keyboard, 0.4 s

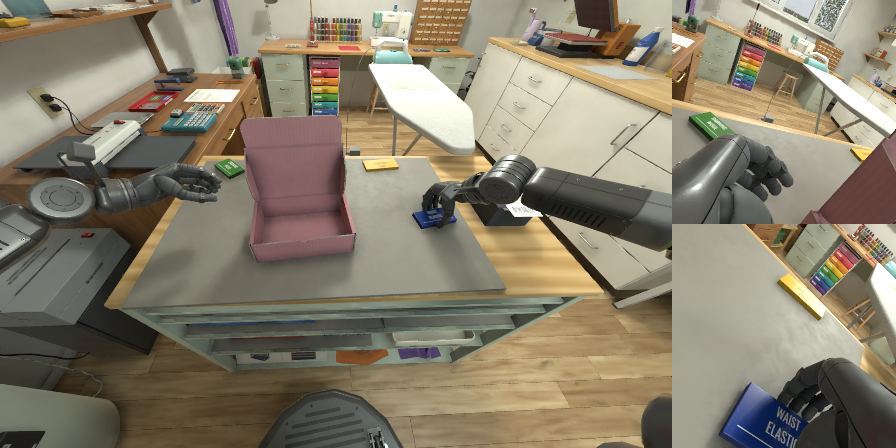R 285 443 441, 0 100 0, -26 0 97, 52, tips 15 12 124, 21 79 125, 4 80 126, -13 79 121, -27 81 109. L -272 331 400, 87 48 15, 15 4 -99, 37, tips 15 -21 124, 21 -73 125, 4 -73 125, -13 -73 121, -27 -76 109. Base. Head -9 39. Camera 468, 2 74 67, 100 -2 0

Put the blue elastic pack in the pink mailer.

R> x16 thumb 1 11 -1 index 0 -1 0 middle 0 1 -1 ring 0 1 0 little 0 -1 0
